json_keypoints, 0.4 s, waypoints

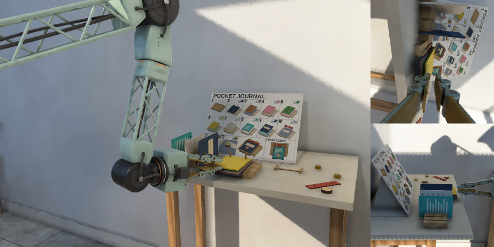R 834 -276 64, 93 -34 -15, 14 -5 99, 13. Base. Camera -139 -732 423, 85 50 -19, 50 -87 -4
{"arm": {"points": [722.5, -235.3, 81.8, 831.8, -274.6, 47.3, 836.4, -276.4, 79.9]}, "base": [0.0, 0.0, 0.000]}

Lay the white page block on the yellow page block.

{"arm": {"points": [721.2, -184.2, 101.5, 831.3, -206.3, 55.9, 833.6, -225.4, 82.7]}, "base": [-0.1, -0.1, 0.000]}
